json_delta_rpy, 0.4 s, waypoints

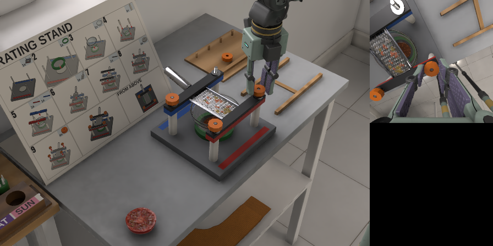R 492 155 146, 0 0 -100, -20 -98 0, 29. Base. Camera -204 772 882, 63 -38 -68, -51 -86 0

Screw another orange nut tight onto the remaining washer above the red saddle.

{"arm": {"position": {"x": 0.1, "y": -0.2, "z": -0.6}, "rotation": {"roll": 0.0, "pitch": -0.1, "yaw": -19.9}, "grip": 0.34}, "base": {"forward": 0.1, "left": -0.1, "turn_left": 0.0}}
